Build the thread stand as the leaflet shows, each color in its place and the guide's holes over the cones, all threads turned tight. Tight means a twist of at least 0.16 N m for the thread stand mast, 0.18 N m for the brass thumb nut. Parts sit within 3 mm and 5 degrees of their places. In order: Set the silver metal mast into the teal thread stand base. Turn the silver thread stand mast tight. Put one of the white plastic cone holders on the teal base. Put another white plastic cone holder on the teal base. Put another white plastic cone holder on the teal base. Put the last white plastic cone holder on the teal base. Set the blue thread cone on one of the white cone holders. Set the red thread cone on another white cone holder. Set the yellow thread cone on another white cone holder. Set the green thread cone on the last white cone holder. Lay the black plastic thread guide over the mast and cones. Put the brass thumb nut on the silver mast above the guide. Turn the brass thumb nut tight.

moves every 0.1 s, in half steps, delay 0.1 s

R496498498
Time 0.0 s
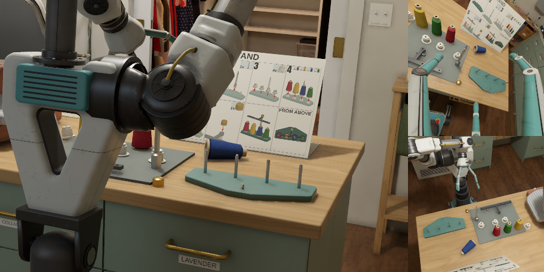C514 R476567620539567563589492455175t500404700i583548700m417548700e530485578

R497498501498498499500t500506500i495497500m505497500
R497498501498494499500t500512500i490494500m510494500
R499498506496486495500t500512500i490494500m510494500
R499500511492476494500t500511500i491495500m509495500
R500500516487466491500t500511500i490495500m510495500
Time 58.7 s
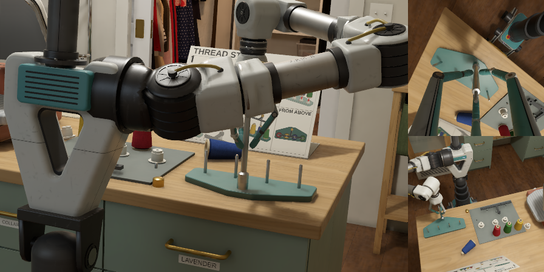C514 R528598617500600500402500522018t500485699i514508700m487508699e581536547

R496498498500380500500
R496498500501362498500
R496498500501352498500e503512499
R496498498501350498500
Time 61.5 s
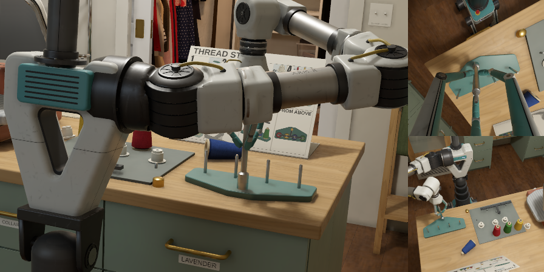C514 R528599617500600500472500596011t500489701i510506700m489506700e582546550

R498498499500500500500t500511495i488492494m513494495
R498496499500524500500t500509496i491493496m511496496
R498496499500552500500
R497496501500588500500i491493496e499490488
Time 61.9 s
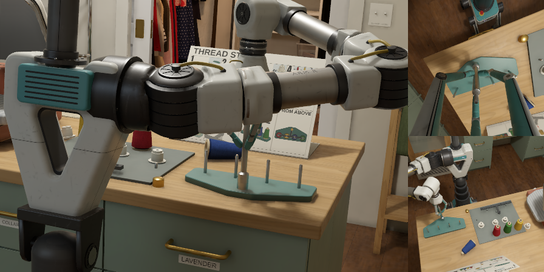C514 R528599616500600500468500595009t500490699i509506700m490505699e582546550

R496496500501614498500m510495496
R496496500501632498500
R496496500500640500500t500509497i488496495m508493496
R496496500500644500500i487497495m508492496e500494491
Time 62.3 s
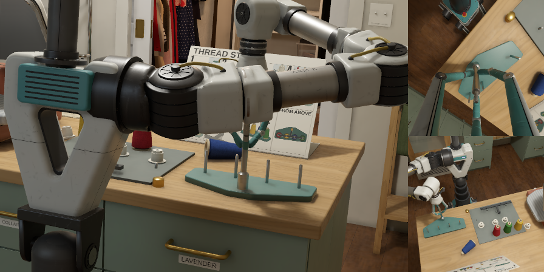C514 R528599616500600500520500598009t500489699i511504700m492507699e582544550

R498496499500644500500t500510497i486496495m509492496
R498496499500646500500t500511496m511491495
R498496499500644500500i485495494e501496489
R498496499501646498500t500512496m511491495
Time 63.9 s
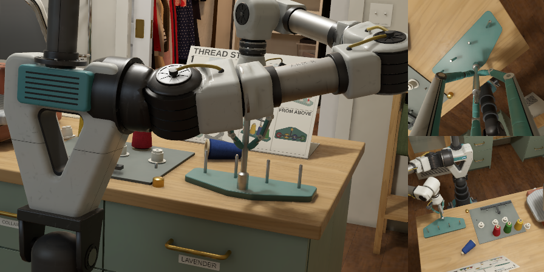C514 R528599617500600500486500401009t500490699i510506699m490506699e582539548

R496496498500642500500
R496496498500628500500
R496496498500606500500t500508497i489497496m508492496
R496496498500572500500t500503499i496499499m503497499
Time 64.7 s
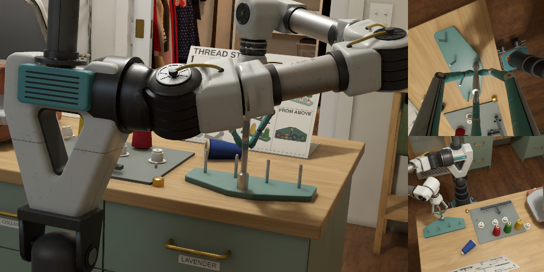C514 R528599617500600500407500464013t500488699i511506699m489507699e581537547

hold
Rt500498500i501501500
hold
R496498498501496498500t500499500
R496498498501474498500i501500500m499500500e502500492
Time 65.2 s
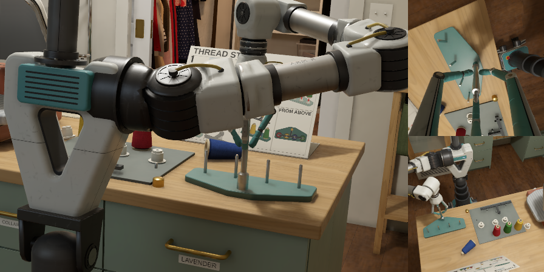C514 R528599617500600500406500465017t500485699i513508699m487508699e581537547

R496498498500446500500
R498498499500412500500
R498500499500386500500
R498500499500368500500e502510496
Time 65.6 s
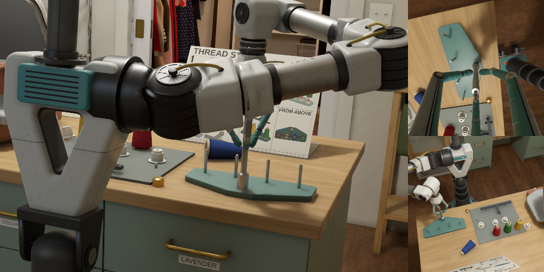C514 R528599616500600500416500445019t500485699i514508699m486508699e581537547

R496500498500360500500
R496498498500356500500
R496498498500356500500
R498498499501356498500e502508496
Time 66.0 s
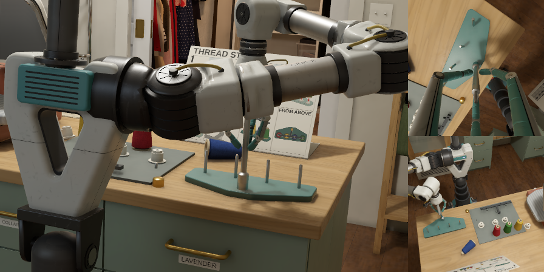C514 R528599616500600500473500404019t500485699i514508699m486508699e582539548

R498498499501356498500
R496498498500354500500
R496498498500354500500
R497498501500354500500
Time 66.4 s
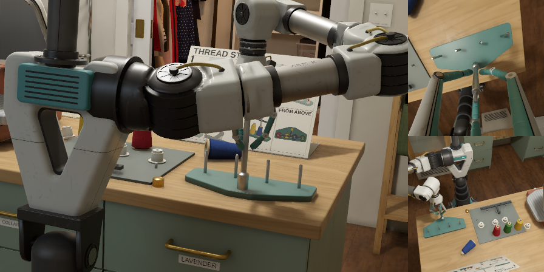C514 R528599616500600500548500412019t500485699i514508699m486508699e582540548

R498496499500356500500e503510495
R496496498500356500500
R496496498500356500500
R496498498500354500500
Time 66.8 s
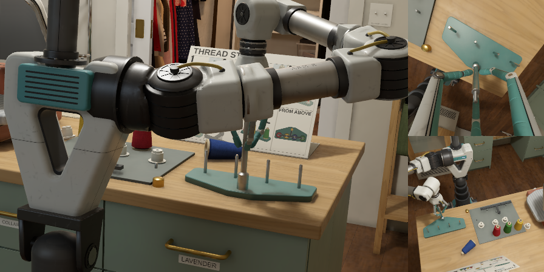C514 R528599617500600500596500471019t500485699i514508699m486508699e582541549

R498498499500354500500e501512498
R496498498500354500500
R496498498500358500500t500503500i497499500m502499500
R496498498500372500500t500505500i496498500m504498500e504510493
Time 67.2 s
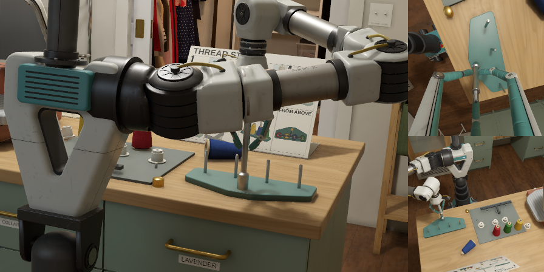C514 R528599617500600500589500546019t500485699i514508699m486508699e582543549

R498498499500394500500t500505500i496498500m504498500
R498498499500430500500t500505500i496497500m504498500
Rt500502499i498499499m502499499
Rt500506498i493495497m507496497
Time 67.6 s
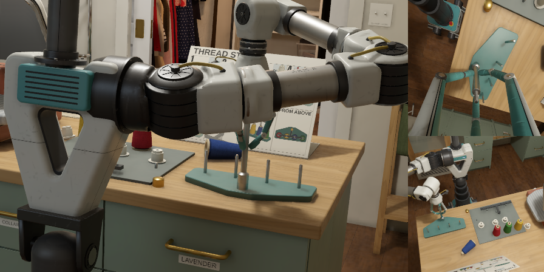C514 R528599616500600500546500589012t500489700i511507700m489506700e582544549

R498498499500500500500t500510496i488492495m512494495
R498498499500526500500t500512495i486491494m514493494
R498498499500554500500
R497496501501592498500t500511496
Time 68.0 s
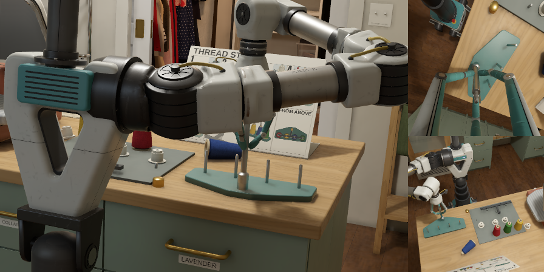C514 R528599616500600500543500590009t500490699i510506699m490505699e582544549

R497496501501620498500e500490491
R496496500501638498500
R496496500500646500500
R497498501500650500500i485494494m511491495
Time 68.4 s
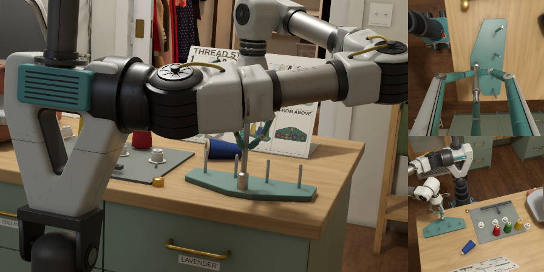C514 R528599616500600500584500554009t500489699i511504699m491506699e582543549

R498496499500650500500e500494491
R498496499500652500500
R498496499500652500500e500488487
R498498499500652500500
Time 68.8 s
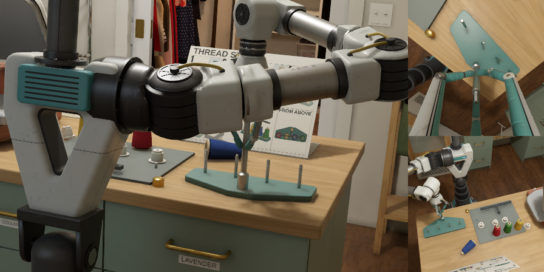C514 R528599617500600500598500478009t500489699i510505699m491506699e582542549

R498496499501652498500
R496498498501652498500
R498498499501650498500i485495494e500494491
R498498499500650500500
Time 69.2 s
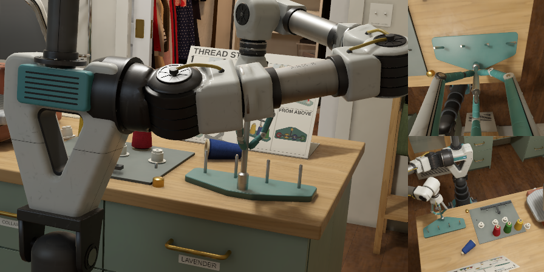C514 R528599617500600500551500414009t500490699i510505699m491506699e582540548

R498496499500652500500
R496496498500652500500e500492491
R496496498500648500500
R496496498500634500500
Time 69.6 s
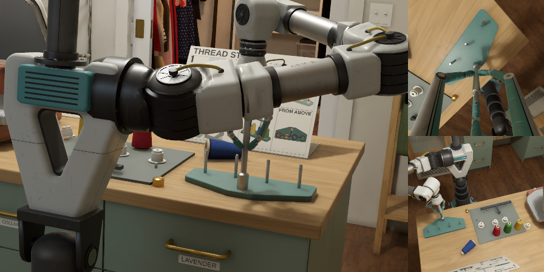C514 R528599617500600500474500404009t500490699i510506699m490506699e582539548

R496496498500612500500t500508498i489495496m509493497
R496496498500576500500t500503499i496498499m503498499
Rt500499500i500501500m499500500
R496496498t500499500i501501500m499501500
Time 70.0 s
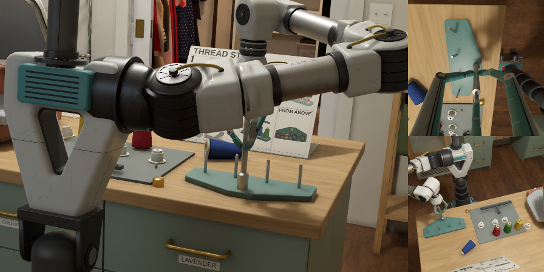C514 R528599617500600500421500438010t500489699i510506699m490506699e582538547

Rt500498500i501501500m498501500
Rt500498500i502501500m498501500
hold
Rt500499500
Rt500499500m499500500
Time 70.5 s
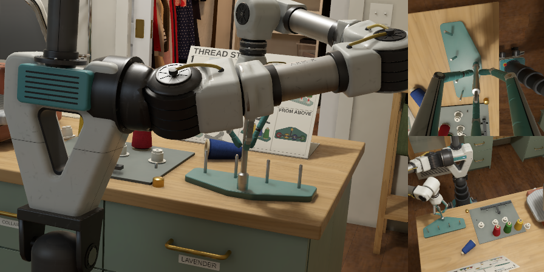C514 R528599617500600500417500444017t500486699i513507700m487508699e582538547

Rt500497500i502501500m498501500
R497500496504500500500t500492500i506504500m493504500
R497506496510502498500t500488500i510506500m490506500
R497516494521504500500
R498526492531508501500
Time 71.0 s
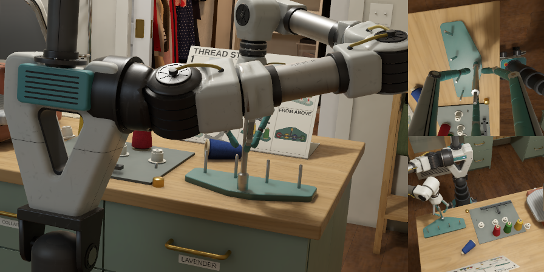C514 R528600617500600503417501445037t500475700i521512700m479513699e582538546

R498542487540508501500
R499556486546510502500
R497570485545508501500
R496578486540508501500
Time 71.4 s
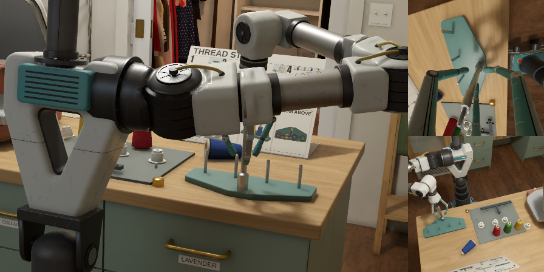C514 R528607616500597523414512450042t500473700i524514700m477514699e584544535

R495572488
R495558493515502501500
R495536497
R496518498
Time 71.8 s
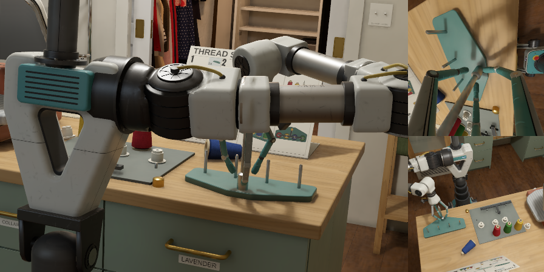C514 R528617616500593537413518454042t500473700i524514700m477514699e585552523

hold
hold
hold
Rt500505500i495497500m504497500
hold
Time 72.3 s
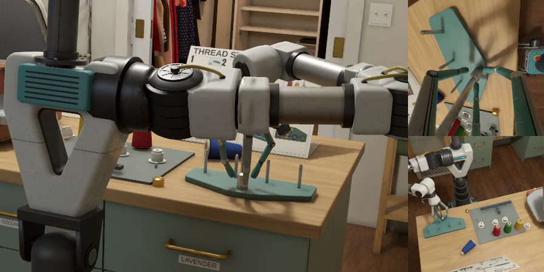C514 R528619616500593537413519454042t500473700i524514700m477514699e584553521

Rt500505500i495497500m504497500
Rt500505500i495497500m504497500
Rt500505500i495497500m504498500
Rt500505500i495497500m504498500
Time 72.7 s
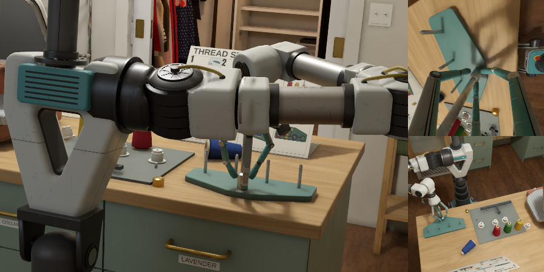C514 R528619616500593537413518454028t500479699i517510700m482510699e584553521

Rt500501499i498499499m501499499
Rt500507498i490494496m510495497
Rt500514495i482490492m518490493
Rt500518494i477487490m523487491
R496496500500506500500t500514495i481489492m519489492
R496496500500514500500t500511496i485491494m515491494
R494496499501522498500
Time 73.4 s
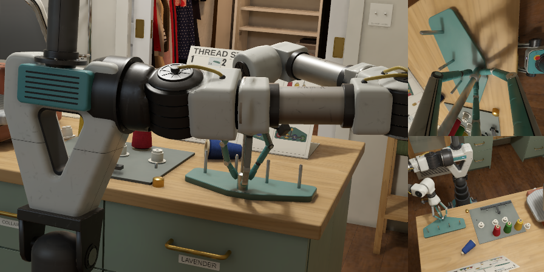C514 R528619616501593537412518456021t500483699i514508699m484509699e585553522

R494496499501528498500
R494496499501530498500i484492495
R494496499500530500500
R494496499500530500500
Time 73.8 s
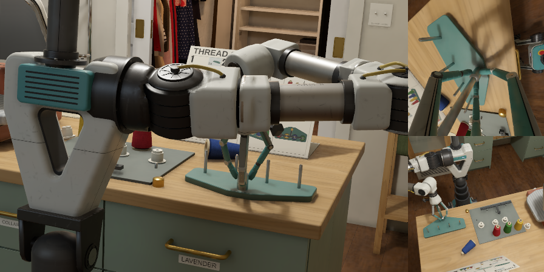C514 R528619616506593537407519468022t500483699i515508699m485509699e585552526

R494496499500532500500
R494496499500526500500
R496496500501518498500e497484510
hold
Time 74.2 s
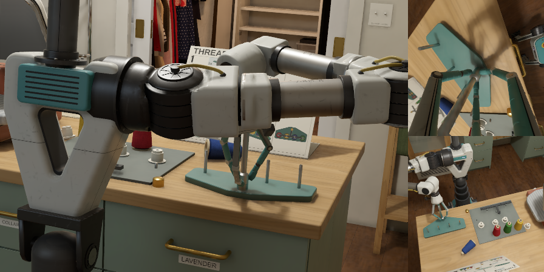C514 R528619616511593535403518483022t500483699i515508699m485509699e585550531

hold
Rt500511497i483492494m514489494
hold
hold
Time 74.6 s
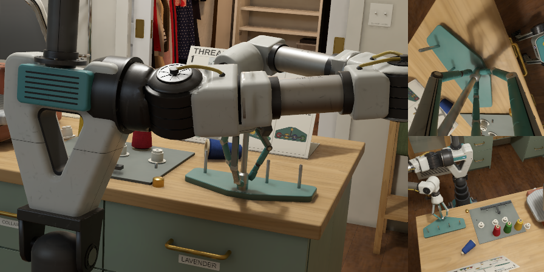C514 R528619616513593535403519485022t500483699i515508699m485509699e585548532

R496496500500508500500
R496496500500516500500
R496496500500524500500
R496496500500526500500
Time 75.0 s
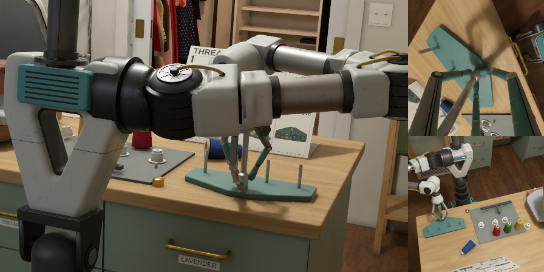C514 R528619616514593534402519490022t500483699i515508699m485509699e584547534

R495496502501526498500
R495496502501526498500
R495496502501528498500
R495496502502526501500t500513496i481491493m517488493
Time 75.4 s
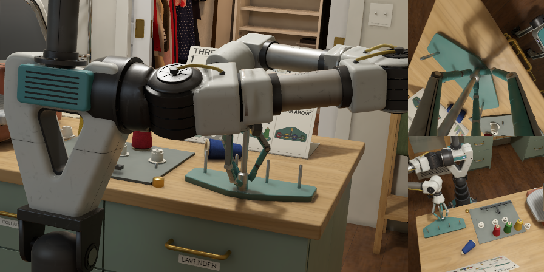C514 R528619616519593532402519503022t500483699i515508699m485509699e584545539

R496496500502520501500t500515495i478490492m519486492
Rt500516494i476489490m521485490
Ri476489491
Rt500513496i480491493m518487493
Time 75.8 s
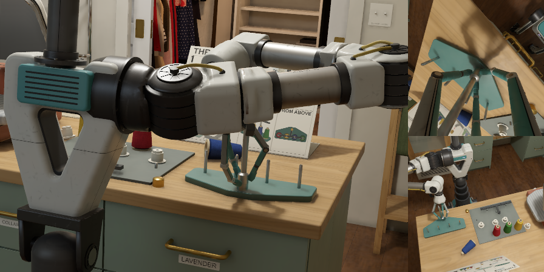C514 R528619616522593530403518513021t500483699i514508699m485509699e583544543

Rt500511497i482492494m516488494
Rt500510497i483493494m515489494
Rt500512496i481491493m517488493
R496496500501508498500t500514495i479490492m519486491e499492502
R496496500501516498500t500516494i477489491m522485490
R495496502501522498500t500513496i480491493m518487492
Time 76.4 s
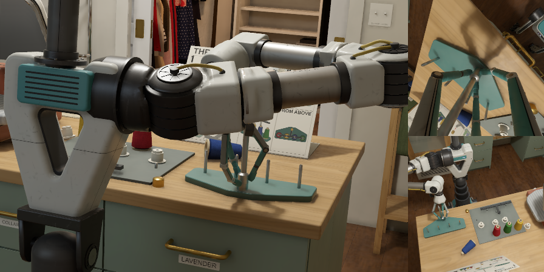C514 R528619616522593530403518515021t500483699i514508699m484509699e583544544

R495496502500524500500t500510497i484493494m515489494
R495496502500524500500t500512496i481491493m517487493
R495496502500526500500t500514495i479490492m519486491
R495496502501526498500t500516495i476489491m521485491
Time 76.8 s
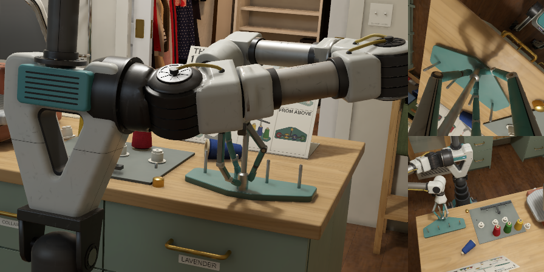C514 R527619616526593527406518527022t500483699i515508699m485509699e582542548

R495496502501524498500i476490491
R496496500501518498500
Rm520484491
hold
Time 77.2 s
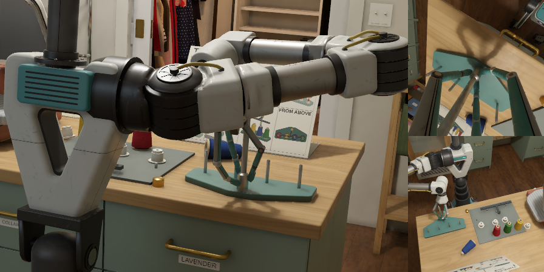C514 R527619616529593523410519538021t500483699i515507699m486510699e581541553

hold
hold
Ri475492491m519483491
hold
hold
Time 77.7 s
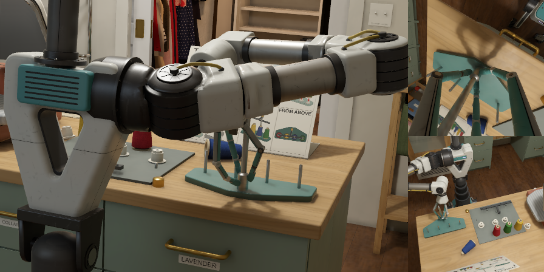C514 R527619616530593523410519539021t500483699i515507699m485509699e581541554

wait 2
Rt500522492i469489487m525479487
R498496499500502500500t500523491i467488486m527478486
R498494499500508500500
R497494501500512500500i467488486m527477485
R496494500501512498500
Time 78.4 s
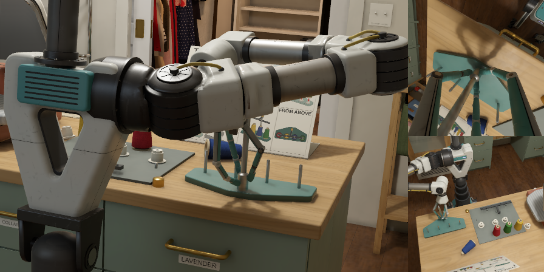C514 R528619616529593523410519540021t500484698i515508699m485509699e581541554

hold
hold
hold
hold
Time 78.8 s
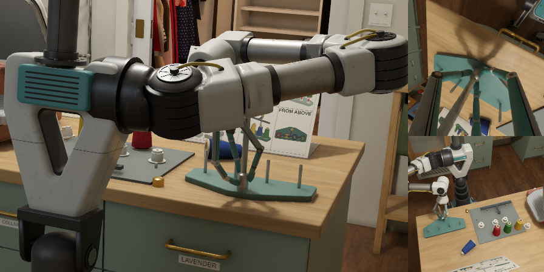C514 R527619616531593521412519544021t500484698i515508699m485509699e580540556

hold
hold
Ri466489486m526476485
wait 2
R498492499t500511496i482494494m514487494
Rt500500501i500500501m501500500
Rt500499500i501500500m499500500
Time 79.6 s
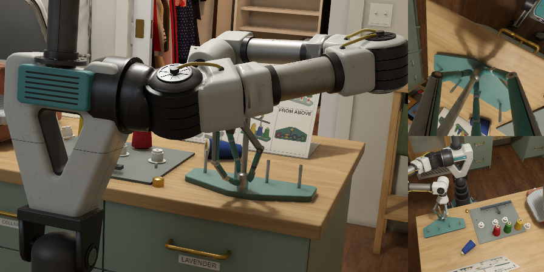C514 R527619616531593521412519544021t500483699i515508699m485509699e580540556

R496492498t500499500i500501500m498500500
Rt500498499i500500499m498500499
Rt500497499i501501499m498501499
Rt500494500i505504499m495503500
